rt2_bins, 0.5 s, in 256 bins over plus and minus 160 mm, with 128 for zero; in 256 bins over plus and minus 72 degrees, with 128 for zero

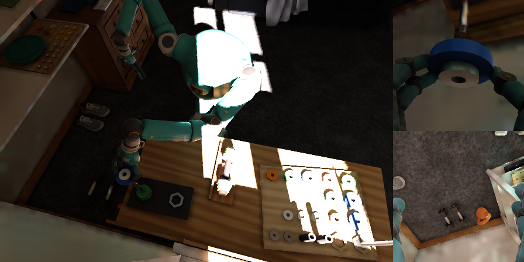R 225 -435 190, -1 -1 -100, 0 100 -1, 126, tips 0 -75 146, 12 74 147, -12 74 147. L 730 39 342, 50 -6 -87, 3 100 -6, 63, tips 0 43 145, 12 -40 146, -12 -34 146. Base. Camera 775 450 1181, -37 -30 -88, -56 83 -4

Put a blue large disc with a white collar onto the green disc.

0 128 128 128 128 128 128 0 128 128 128 128 128 128 128 128 128 127 128 94 125 127 128 158 128 128 128 128 128 128 128 128 128 128 128 128
